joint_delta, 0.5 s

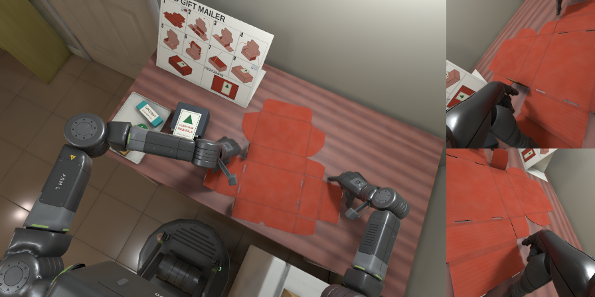R joints 66 46 -61 46 95 -70 -59, 572 -419 922, -9 -10 -99, 63 76 -14, 70, tips 15 -12 123, 15 101 125, 6 43 75, -10 40 66, -22 39 60. L joints 85 18 -98 91 62 -63 57, 489 -19 954, -16 6 -99, -90 41 17, 71, tips 15 12 123, 15 -106 124, 6 -43 74, -10 -40 66, -21 -39 60. Torso joints 369. Base. Camera 273 -99 1870, 26 12 -96, 44 -90 1

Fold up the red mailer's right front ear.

R490498502498498510492501t500500500i499504498m500500500r500500501l500500500 L462464488453462475584499t500500501i501500500m500500500r500500500l501500500 B500500500
